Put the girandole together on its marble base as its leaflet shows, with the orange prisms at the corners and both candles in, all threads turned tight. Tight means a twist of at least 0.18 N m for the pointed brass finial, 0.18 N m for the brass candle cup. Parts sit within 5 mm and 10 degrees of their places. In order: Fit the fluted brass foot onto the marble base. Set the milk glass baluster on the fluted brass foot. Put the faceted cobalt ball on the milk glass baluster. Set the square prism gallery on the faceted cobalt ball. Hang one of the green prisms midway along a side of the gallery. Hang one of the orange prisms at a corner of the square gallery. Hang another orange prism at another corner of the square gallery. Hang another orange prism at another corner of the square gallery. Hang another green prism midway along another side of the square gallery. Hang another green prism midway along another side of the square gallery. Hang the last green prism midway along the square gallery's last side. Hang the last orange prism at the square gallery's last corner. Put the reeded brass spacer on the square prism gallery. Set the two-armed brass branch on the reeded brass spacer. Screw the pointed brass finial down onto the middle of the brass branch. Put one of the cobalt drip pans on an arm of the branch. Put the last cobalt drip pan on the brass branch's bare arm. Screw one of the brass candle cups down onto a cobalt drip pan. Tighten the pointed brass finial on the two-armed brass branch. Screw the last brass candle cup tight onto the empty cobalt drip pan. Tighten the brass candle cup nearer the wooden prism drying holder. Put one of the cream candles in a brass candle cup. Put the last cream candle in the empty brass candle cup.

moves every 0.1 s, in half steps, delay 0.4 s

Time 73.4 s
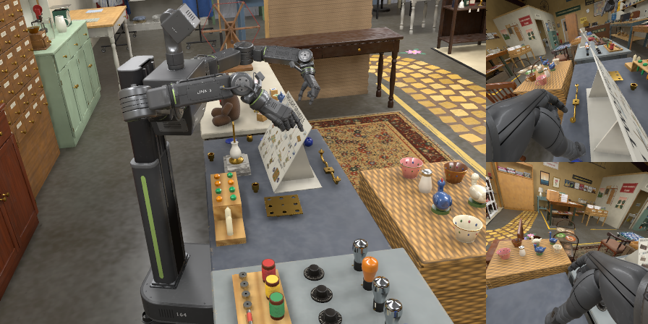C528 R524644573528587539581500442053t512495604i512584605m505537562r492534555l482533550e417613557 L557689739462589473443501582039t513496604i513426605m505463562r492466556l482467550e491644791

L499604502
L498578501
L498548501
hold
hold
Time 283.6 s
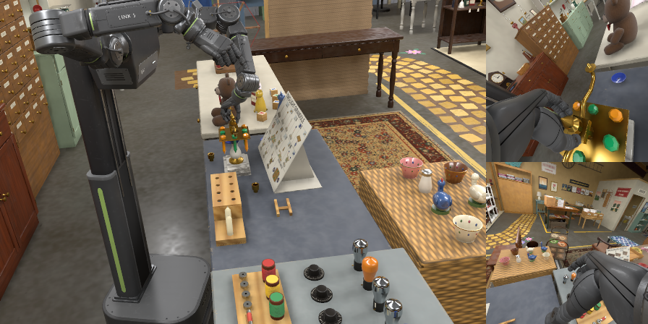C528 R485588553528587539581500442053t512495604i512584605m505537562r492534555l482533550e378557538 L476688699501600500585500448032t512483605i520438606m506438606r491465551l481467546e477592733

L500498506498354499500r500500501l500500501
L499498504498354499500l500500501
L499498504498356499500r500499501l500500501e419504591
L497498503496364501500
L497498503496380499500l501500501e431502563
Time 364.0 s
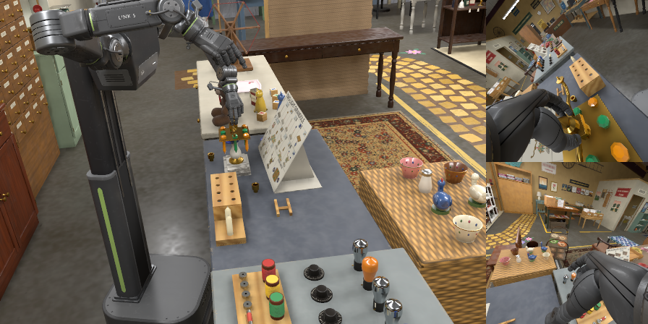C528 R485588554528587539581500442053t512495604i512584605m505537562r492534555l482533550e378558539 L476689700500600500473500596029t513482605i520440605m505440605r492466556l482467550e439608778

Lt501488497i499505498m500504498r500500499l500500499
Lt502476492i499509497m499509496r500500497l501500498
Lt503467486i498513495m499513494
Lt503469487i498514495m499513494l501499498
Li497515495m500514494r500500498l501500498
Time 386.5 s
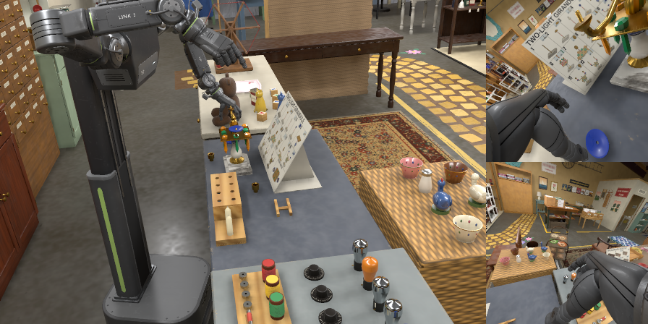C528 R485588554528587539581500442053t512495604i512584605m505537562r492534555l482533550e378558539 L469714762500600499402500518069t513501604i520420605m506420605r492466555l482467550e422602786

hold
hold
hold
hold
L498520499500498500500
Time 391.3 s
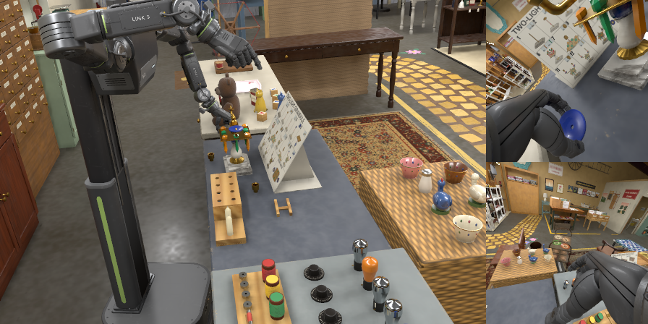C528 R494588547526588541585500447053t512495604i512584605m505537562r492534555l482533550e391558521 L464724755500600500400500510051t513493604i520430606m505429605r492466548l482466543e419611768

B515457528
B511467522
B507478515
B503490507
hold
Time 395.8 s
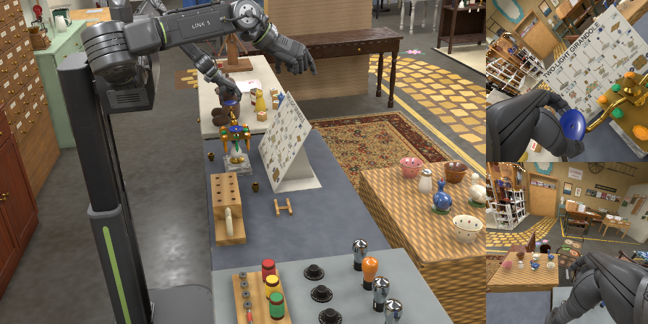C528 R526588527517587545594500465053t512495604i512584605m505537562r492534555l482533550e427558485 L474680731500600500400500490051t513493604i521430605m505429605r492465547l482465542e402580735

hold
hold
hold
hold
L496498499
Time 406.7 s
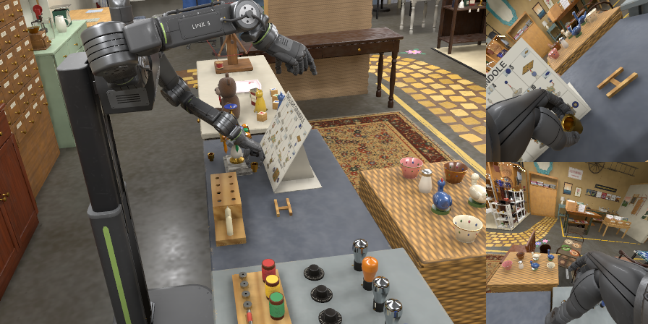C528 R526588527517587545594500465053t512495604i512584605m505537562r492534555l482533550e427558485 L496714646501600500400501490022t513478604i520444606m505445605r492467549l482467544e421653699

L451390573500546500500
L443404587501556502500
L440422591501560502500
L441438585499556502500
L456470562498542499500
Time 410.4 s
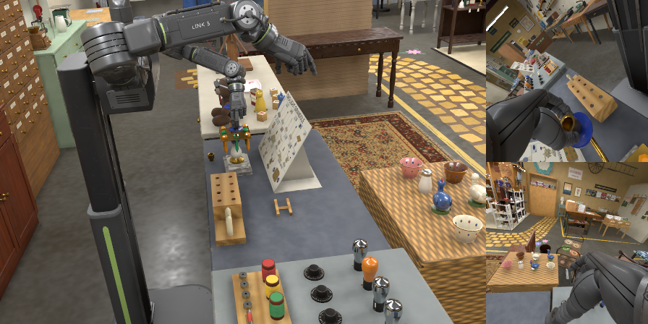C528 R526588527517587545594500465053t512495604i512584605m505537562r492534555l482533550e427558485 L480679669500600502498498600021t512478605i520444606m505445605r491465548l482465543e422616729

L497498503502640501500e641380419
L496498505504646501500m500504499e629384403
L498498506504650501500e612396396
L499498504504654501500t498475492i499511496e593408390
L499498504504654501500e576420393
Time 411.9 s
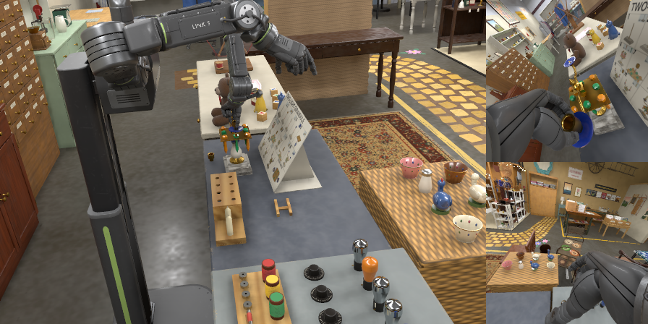C528 R526588527517587545594500465053t512495604i512584605m505537562r492534555l482533550e427558485 L480679669500600500545500411021t512478604i521444605m506445605r491464547l482465543e474578691

L498498501500492500500t500498500i500501500m500501500
L498498501500486500500t500501500i500499500m500499500
L498498501500472500500t500501500i500499500m500499500
L496498501499436498500t500501500i500498500m500498500e492512519
L498500501499396498500t500502500i500498500m500498500
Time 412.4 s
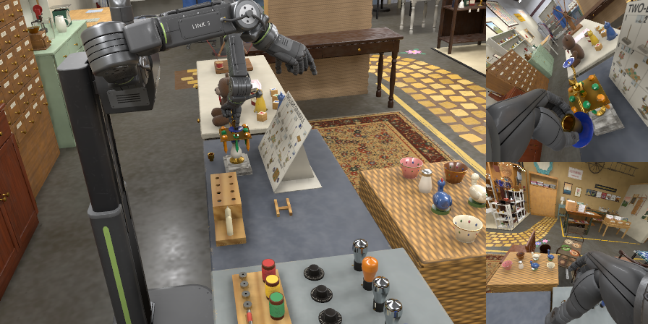C528 R526588527517587545594500465053t512495604i512584605m505537562r492534555l482533550e427558485 L480679669500600500544500410022t512479604i521444605m506444605r491464547l482465543e474578690

L498500499498368499500t501505500i500494500m500495500r500500501l500500501e478524548
L500500500500352500500i499496500m500495500r500501503l500501503
L500500500500348500500t501503500i499497500r500503504l500502505e459524569
L499498502500346500500t501500500r500501505e440536589
L499498502498344499500l500500503e419548605
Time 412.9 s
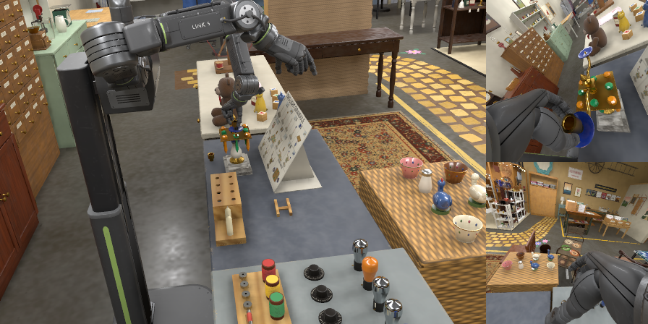C528 R526588527517587546594500465053t512495604i512584605m505537562r492534555l482533550e427558485 L480679669501600500575500433028t511482605i521441605m506441605r491464547l482465543e473580693

L499500502498344501500r500500502l500500502e396560613
L499500504498344501500r500500502e382558609
L500498506498344499500l501500501
L500498506498344499500r500500502l501500501e375528584
L500498506498344499500
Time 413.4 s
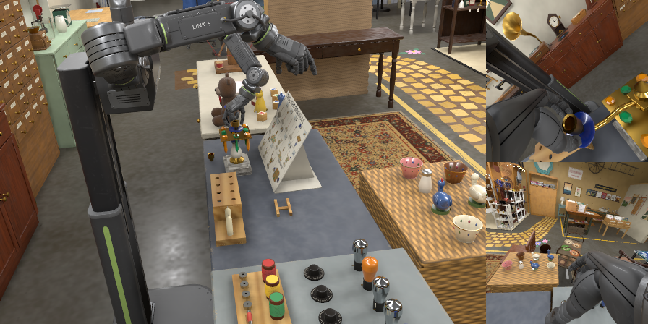C528 R526588527517587546594500465053t512495604i512584605m505537562r492534555l482533550e427558485 L480679668501600501595499531035t512485605i520437605m506437605r492466553l482467548e464586708

L499498504498348499500l500500501e382508559
L497498503499352498500e393506545
L496496501497364497500e409510531
L495494496495378496500e420520522
L496492493495390496500e430530517
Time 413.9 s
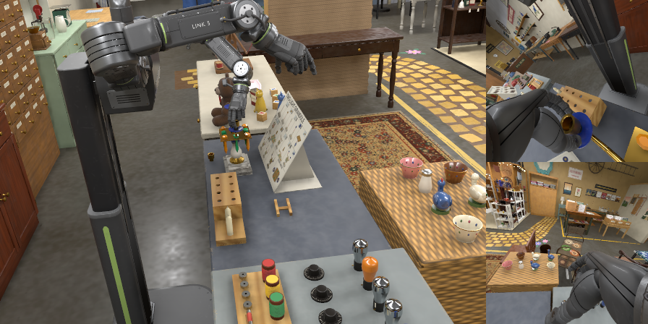C528 R526588527517587545594500465053t512495604i512584605m505537562r492534555l482533550e427558485 L480679669500600502519498598035t513484605i520437605m506437605r492466555l482467550e441594726

L497494495495396494500e445536509
L501494498497400495500
L502492499498422493500
L504494499498452493500
hold
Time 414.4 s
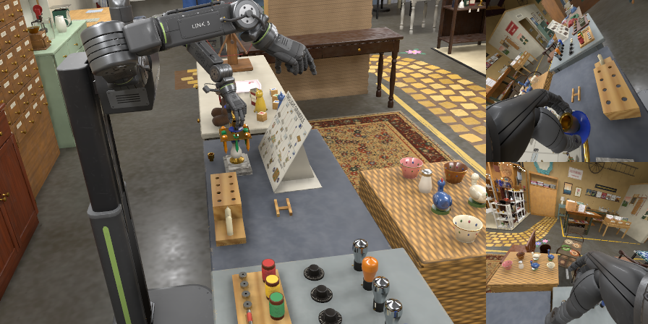C528 R526588527517587545594500465053t512495604i512584605m505537562r492534555l482533550e427558485 L480679670498600502442497582035t513484605i520437605m506437605r492466555l482467550e423597733

L500498500
hold
hold
Lt500498500i500502500m500502500
Lt500492500i500508500m500508500
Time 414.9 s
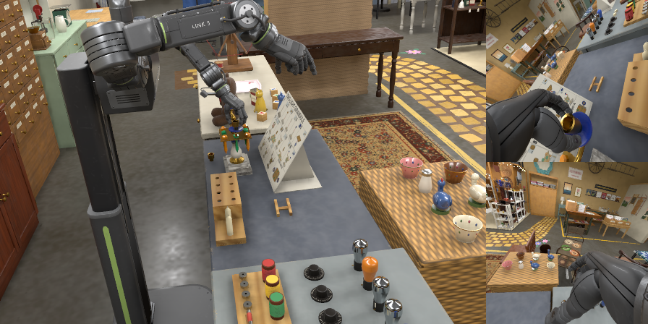C528 R526588527517587545594500465053t512495604i512584605m505537562r492534555l482533550e427558485 L480679669500600500411500546035t513484605i520437605m506437605r492466555l482467550e418601733

Lt500495500i500505500m500504500
Lt501489498i499506499m499505498r500500499l500500499
Lt502478493i498510497m499510496r500500498l500500498
Lt503469488i498515495m499514494l501500498
Lt503471488i498515495r500500498l501500498
Lt503471488i498516495m500513495r500500498l501499498
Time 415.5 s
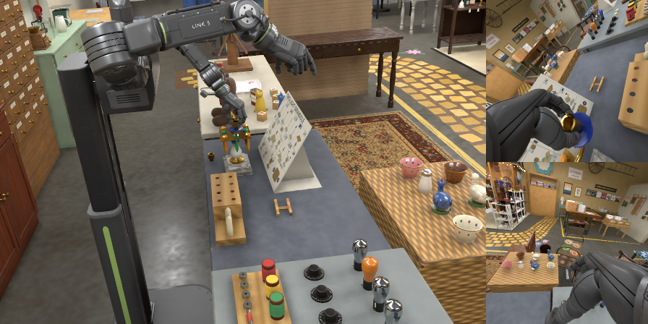C528 R526588527517587545594500465053t512495604i512584605m505537562r492534555l482533550e427558485 L480679669500600500411500546026t513480605i520442606m506442606r492466555l482467550e418601734

Lr500500498
L500498500500518500500r500500498l500500498
L498498499500540500500r500500498l500500498
L498500499500566500500
L499500498500584500500r500500498l500500498
L500500500500596500500
L500498500500606500500e553482489
L501498498498616499500r500499499l500499499
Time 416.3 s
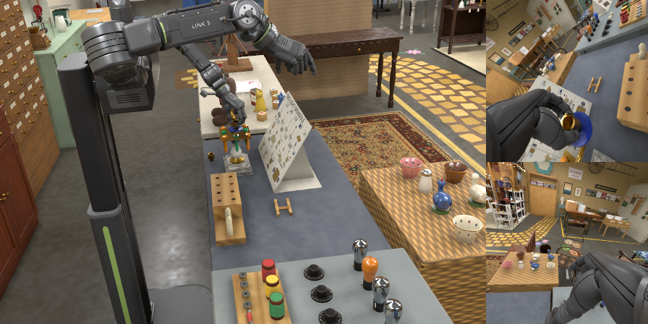C528 R526588527517587545594500465053t512495604i512584605m505537562r492534555l482533550e427558485 L480679670500600500415500553021t513477604i521443605m505444604r492466551l482466546e418601734

L501498498496626499500
L499498496496638501500
L499498496496646501500e599514456
L497498495498650501500t502472488r500499499l500499499
L497498495498652501500e611502437
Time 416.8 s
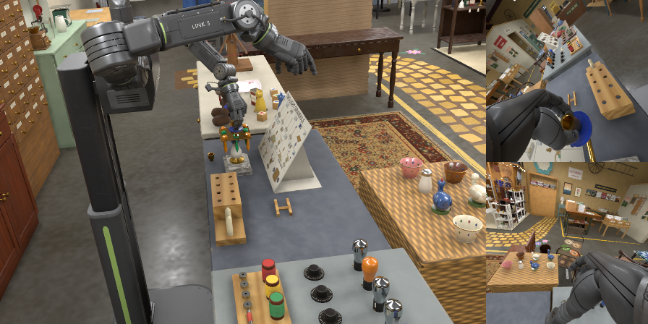C528 R526588527517587545594500465053t512495604i512584605m505537562r492534555l482533550e427558485 L480679670499600502464498593021t513477604i521443605m505443605r492466549l482466544e425597732

L495498494499652502500e621480421
L495498494501652502500e625454408
L495498496504654501500e619436400
L494498498504654501500e606436396
L494498500504654501500t501470487m500511496r499499500e590442395
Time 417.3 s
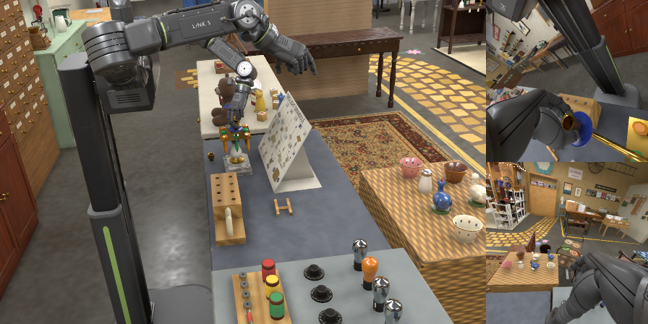C528 R526588528517588545594500465053t512495604i512584605m505537562r492534555l482533550e427558485 L480679669501600500557499582021t513477604i521443605m505444604r492465547l482465543e443600725

L496498501504652501500e574442399
L496498501504652501500e560442405
L495498503504644501500
L495498503504628501500e531462436
L497498503502598501500
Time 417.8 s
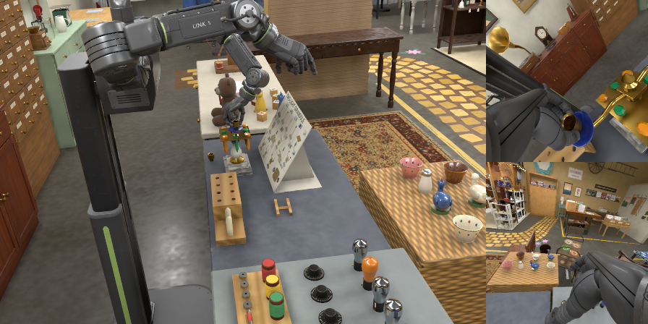C528 R526588528517588545594500465053t512495604i512584605m505537562r492534555l482533550e427558485 L480679669501600499600499503021t514478604i521444605m505445604r492465547l482465542e465589707

L498498501502560501500t501472488
hold
L498498501501512498500
Lt500480493i498512496m499508497r500500499
Lt500481494i498511497m499507498
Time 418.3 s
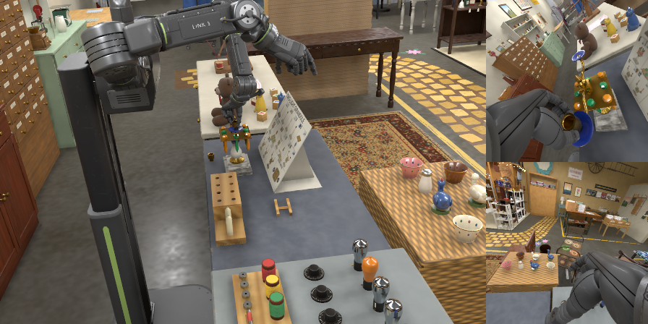C528 R526588527517587545594500465053t512495604i512584605m505537562r492534555l482533550e427558485 L480679669500600500555500416021t513477604i521443605m506444605r491464547l482465542e473580693

hold
L498498501500498500500t500490498i499506499m500504499
L498498501500496500500t500499500i500501500m501500500r500500501
L496500501500490500500t500501500i500499500m501499500
L498500501500482500500t500501500i500498500m500499500
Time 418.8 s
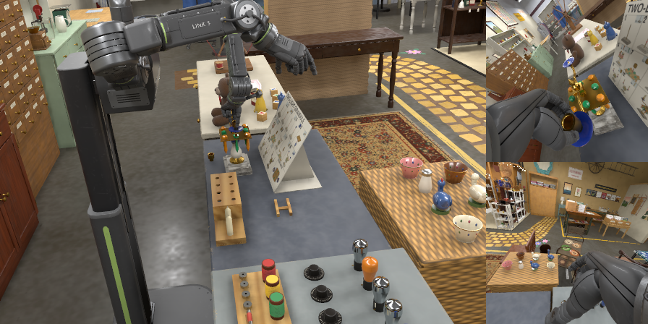C528 R526588527517587545594500465053t512495604i512584605m505537562r492534555l482533550e427558485 L480679669500600500543500410022t512478604i521443605m505444605r491464547l481465542e474579691

L498500501500456500500t500501499m500498499
L498500501500416500500t500502500i500498500m500497500
L498500501500380500500t500506500i500495500m500494500r500501502l500500502e479522544
L499500502498358499500t500505500i499496499m500496500r500501504l500502504
L499500502498350499500t500503500i499498500r500501503l501502505e462524564
L502498501498346499500i499500500r500502503l500501503
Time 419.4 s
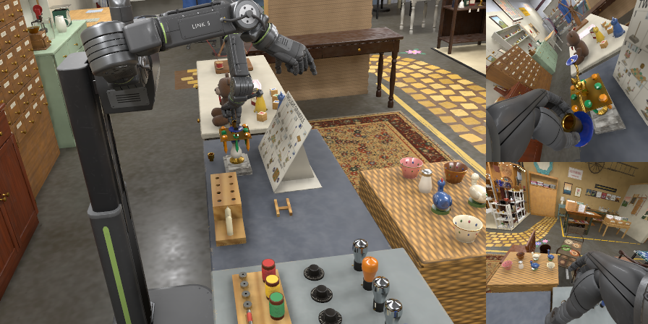C528 R526588527517587546594500465053t512495604i512584605m505537562r492534555l482533550e427558485 L480679669500600500552500415026t512480604i521440606m505442605r491464547l481464542e473580692

L500498500500344500500r500502503
Re504500501 L499498502500344500500l500500501e414544600
L499500502498344499500e393554606
L500500506498344499500r500500501l501500501e380556602
L500498508498344499500l500500501
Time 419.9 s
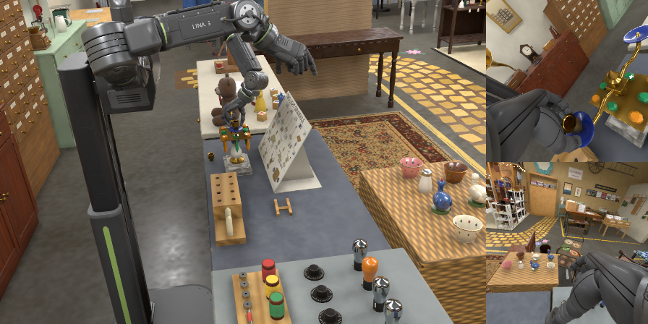C528 R526588527517587545594500465053t512495604i512584605m505537562r492534555l482533550e427558485 L480679668500600500599500489036t512485604i520436605m505437605r491466551l482466547e467585703

L498498508498344499500r500499501l500500501
L498498506498346499500l500500501
L497498503498350499500r500499501e389508550
L498496501497360497500
L496496499497372497500e417514527
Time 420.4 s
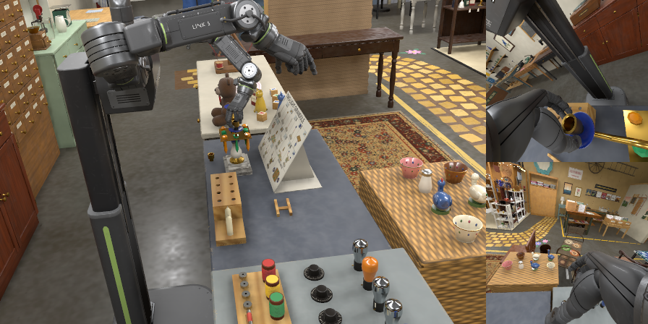C528 R526588527517587546594500465053t512495604i512584605m505537562r492534555l482533550e427558484 L480679668500600501558499582036t512485604i520437605m505437605r491467554l482466548e448593722

L495494494495386496500e428526518
L496494493495394496500
L497494495495396494500
L501492498498408493500
L504492499498436493500
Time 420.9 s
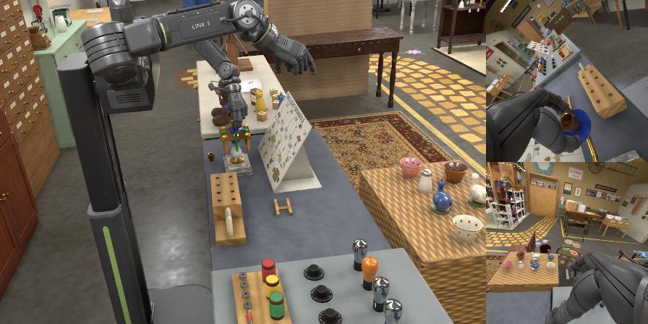C528 R526588527517587545594500465053t512495604i512584605m505537562r492534555l482533550e427558485 L480680670498600503462496592036t512485604i520437605m505437605r491466555l482466549e428594732

hold
hold
hold
hold
hold
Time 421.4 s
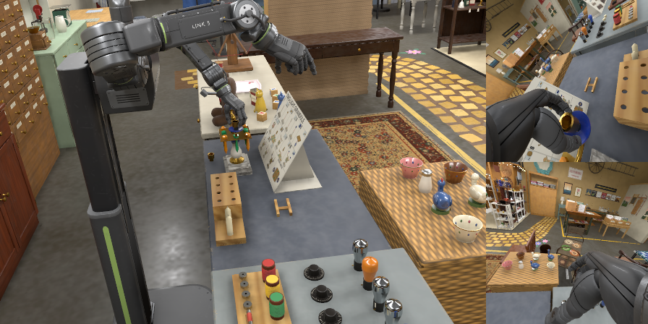C528 R526588527517587545594500465053t512495604i512584605m505537562r492534555l482533550e427558485 L480679670498600501416498554036t512485604i520437605m505437605r491466555l482466549e419600733

Lt500496500i500505500m500504500l501501501
Lt500490500i500511500m500510500
L496500499t500497500i500502500m500501500
Lt501488497i499505498m500505498r500500499l500500499
Lt502478492i498510496m499508496r500500497l500500498
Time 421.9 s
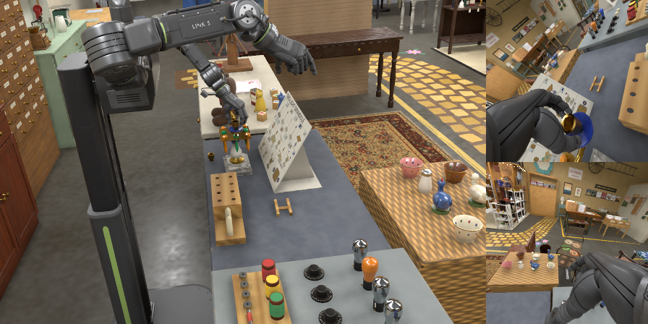C528 R526588527517587545594500465053t512495604i512584605m505537562r492534555l482533550e427558485 L480679669500600500411500545035t512485604i520437605m505437605r491466555l482466549e419601733

Lt503470488i498515495m499513495
Ll501500498
Li498515495m500512495r500500498l501499498
L500498500500508500500t503478493i499512497m500509497r500500498
L498498499500530500500t503481494i499511497m500508497r500500498l500500498
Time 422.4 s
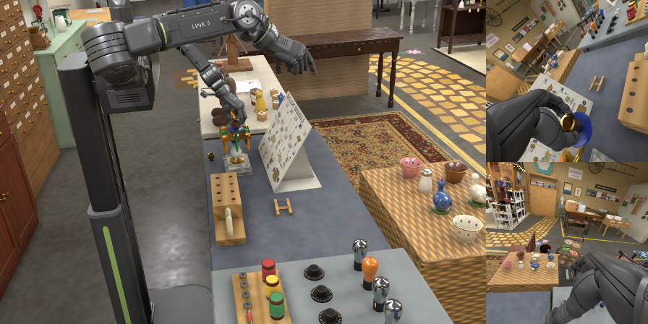C528 R526588527517587545594500465053t512495604i512584605m505537562r492534555l482533550e427558485 L480679669500600500411500545023t512478604i520443605m505443604r492466554l482467549e419601733

L498498499500554500500m500508498r500500498l500500498
L498498499500574500500r500500498
L498498499500588500500t502481494r500499498l500500498
L500498500499596498500t502478492i499512496m500510496r500499498l500499498
L500498500499606498500t503475491i498514496m500511496
L501498498496614499500t503473489i498516495m500513495r500499499
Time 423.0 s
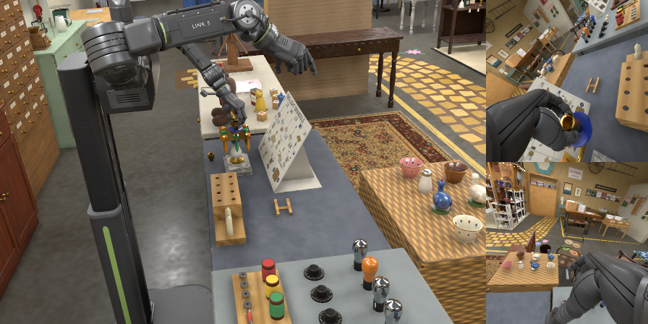C528 R526588527517587545594500465053t512495604i512584605m505537562r492534555l482533550e427558485 L480679669499600500417499556022t512477604i520443605m505444604r492466550l482467546e419600734

L499498496496628499500l500499499e577510473
L499498496496638501500
L497498495496648501500r500499499
L497498495498650501500e612510439
L495498494499652502500e612498433
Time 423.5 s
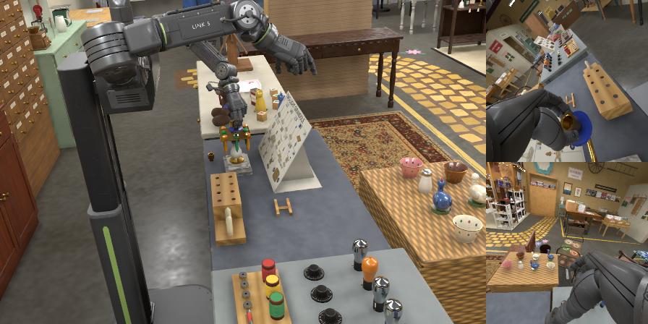C528 R526588527517587545594500465053t512495604i512584605m505537562r492534555l482533550e427558485 L480679670500600502469498595021t513477604i520442605m505443604r492465548l482466543e426597732

L495498494499652502500e620476419
L495498494501654502500e619456408
L495498496502654501500e613444400
L494498498504652501500e599440400
L494498500504652501500e585434396
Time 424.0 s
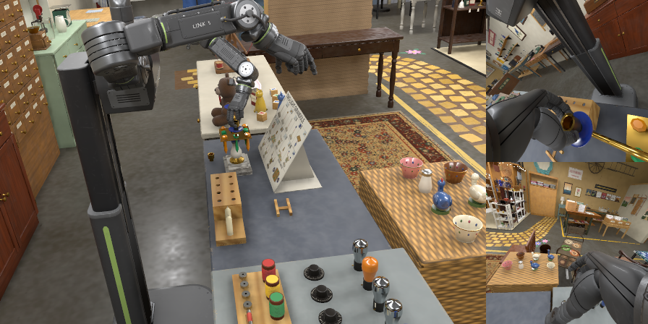C528 R526588528517588545594500465053t512495604i512584605m505537562r492534555l482533550e427558485 L480679669501600500553499585021t512477604i520443605m505444604r492464547l482465542e445599724

L496498501504652501500e568442405
L496498501504652501500t500471488i498514496m500510496e558442404
L496498501504640501500e543448417
L496498501502622501500
L496498501502586501500
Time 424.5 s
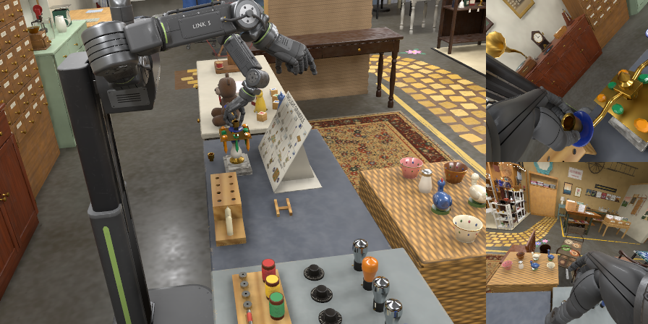C528 R526588528517588545594500465053t512495604i512584605m505537562r492534555l482533550e427558485 L480679669501600499600499497021t514478604i520444605m505445604r492464547l482465542e465589706

L496498501500550500500
hold
hold
hold
hold
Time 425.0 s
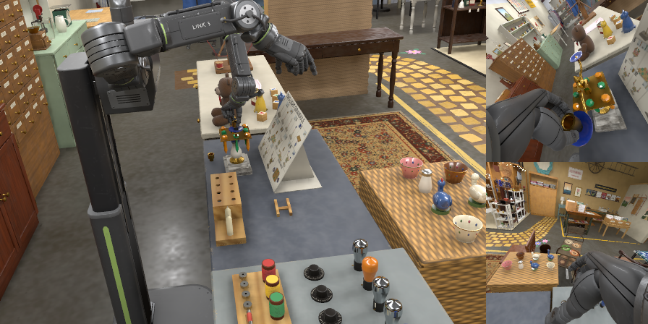C528 R526588527517587545594500465053t512495604i512584605m505537562r492534555l482533550e427558485 L480679669500600500552500415021t513477604i520443605m506444605r492464547l482465542e473580692

L498498501500498500500t501483495i499509498m499508497
L498498501500494500500t500497500i500502500m500501500
L498498501500486500500t500501500i500499500m500499500
L498500501501472498500t500501500i500498500m500499500e499504502
L498500501501436498500t500501500i500498500m500498500
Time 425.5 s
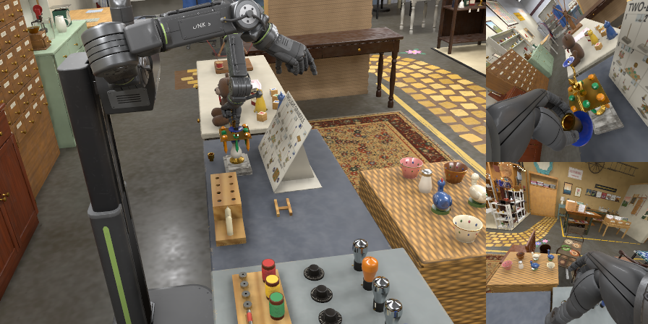C528 R526588527517587545594500465053t512495604i512584605m505537562r492534555l482533550e427558484 L480679669500600500543500410021t513477604i520443605m506444605r492464547l482465542e474579691

L498500499501396498500t500502500i500498500m500498500
L500500500500368500500t500505500i499496500m500495500r500501502l500501502e478524548
L499500502498354501500r500501503
L501500502498348499500i499498500r500503504l501502505e459524569
L499500502498346499500r500501505l500501503
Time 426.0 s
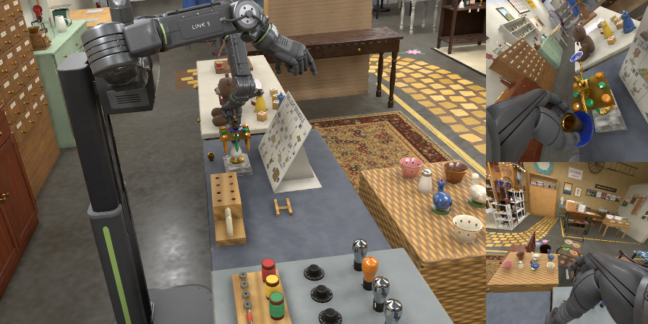C528 R526588527517587546594500465053t512495604i512584605m505537562r492534555l482533550e427558485 L480679669500600500562500422027t512480604i521440606m505441605r492464547l482465542e473580692

L499498502500344500500e422542600
L499498502498344499500l500500501e396562611
L501498504498344501500r500500502l500500501e382566609
L500498508498344499500
L499500510498344499500r500500502l500500501
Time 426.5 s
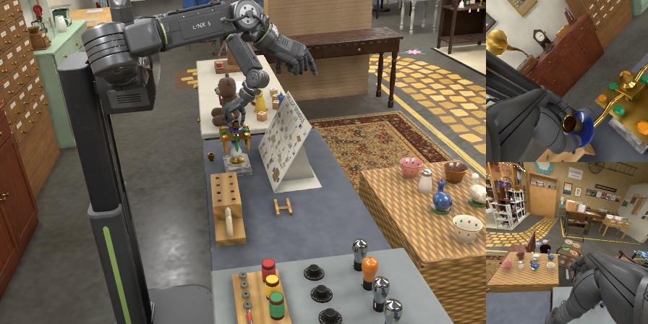C528 R526588527517587546594500465053t512495604i512584605m505537562r492534555l482533550e427558485 L480679668501600501599499510035t512485604i520437606m505437605r492466552l482467547e467585704

L498498508498344499500l501501502
L499498504498350499500e387508556
L497498503499356498500
L498496501497368497500l500500501e414508531
L497494497495380496500e422514525
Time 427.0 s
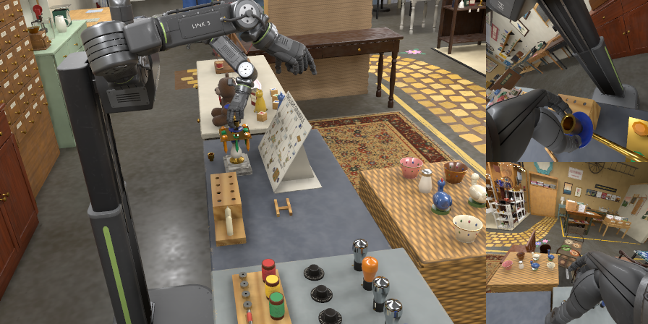C528 R526588527517587546594500465053t512495604i512584605m505537562r492534555l482533550e427558484 L480679669500600501549499587035t512485604i520437606m505437605r492466555l482467548e446594724

L496494493495390496500e430532517
L496494493495396496500
L499494496497398495500
L502492499498420493500
L504492499498450493500
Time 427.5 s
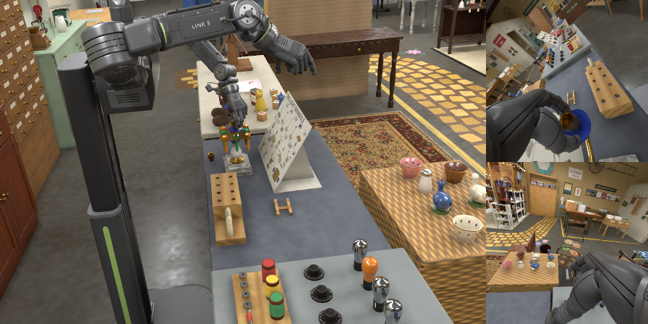C528 R526588527517587545594500465053t512495604i512584605m505537562r492534555l482533550e427558485 L480680670498600502449497586035t512485604i520437606m505437605r492466556l482468550e426595732

L502494499
hold
hold
L498498499501498498500
hold
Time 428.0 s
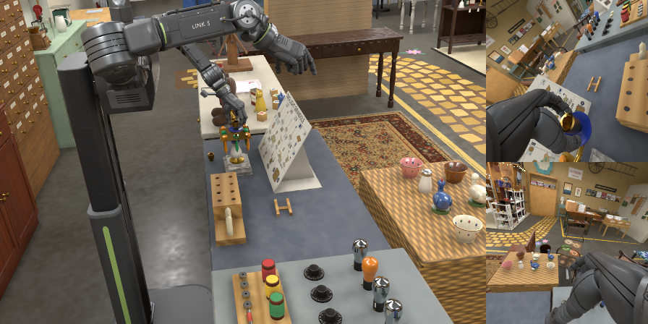C528 R526588527517587545594500465053t512495604i512584605m505537562r492534555l482533550e427558485 L480679669499600500412499547035t512485604i520437606m505437605r492466556l482468550e419601733

hold
hold
L498500501t500499500i500502500m500501500
Lt500494500i500508500m500506500
Lt500489500i500509500m500511500
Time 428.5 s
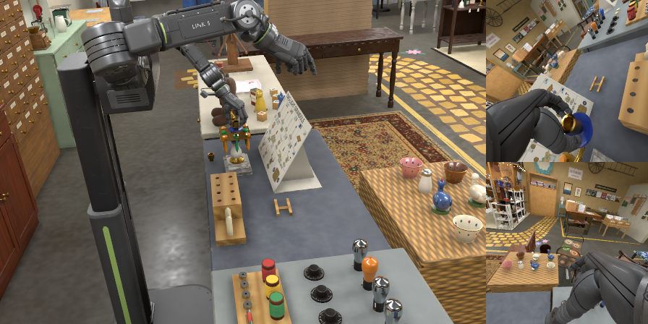C528 R526588527517587545594500465053t512495604i512584605m505537562r492534555l482533550e427558485 L480679669500600500411500545035t512485604i520437606m505437605r492466556l482468550e419601733

Lt501494499i500503499m500503499
Lt502485496i499507498m500505498r500500498l500500498
Lt503475490i498513495m499510495l501500498
Lt503472489i498515495m499512495r500500497
Lt503472489i498517495m499513495l501500498
L499498498500502500500t503477492i498514496m500510496r500500498
L498498499500516500500t503481494i499512497m500508498r500500498l500500498
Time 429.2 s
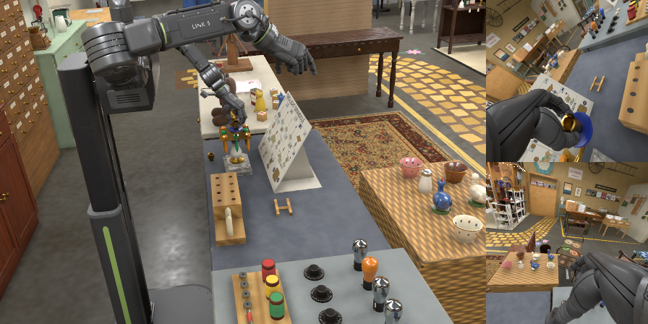C528 R526588527517587545594500465053t512495604i512584605m505537562r492534555l482533550e427558485 L480679670500600500411500545024t513479604i520442605m506443605r492466555l482468550e418601733

L498498499500538500500r500500498l500500498
L498500499500564500500r500500498
L498500499500584500500m500508497r499500498l500500498
L498500499500594500500t502479493i498513496m500509496r499500498l500499498
L500498500500604500500t503476491i498514495m500511495r500499498
